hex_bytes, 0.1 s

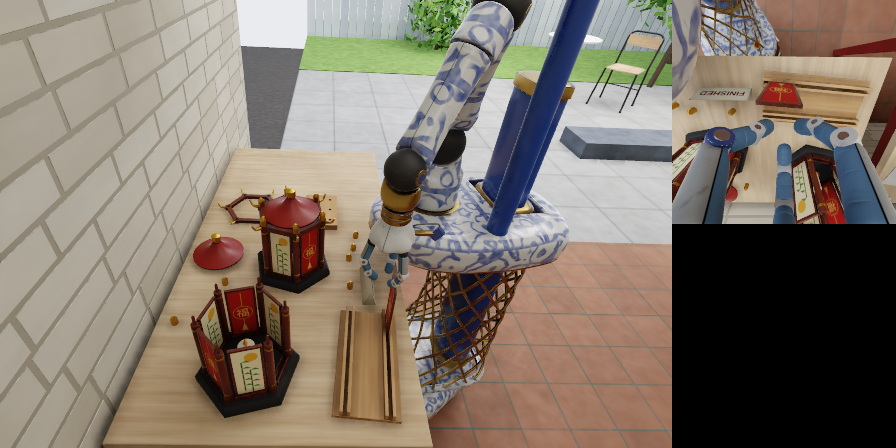R 130 567 586, -2 100 0, -48 -1 -88, 28, tips 0 -22 147, 19 11 147, -19 11 147. Base. Camera 765, 3 60 80, 100 -4 0

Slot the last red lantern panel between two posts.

8447BC81B80B806841CF3800800800800800800800800800800800800
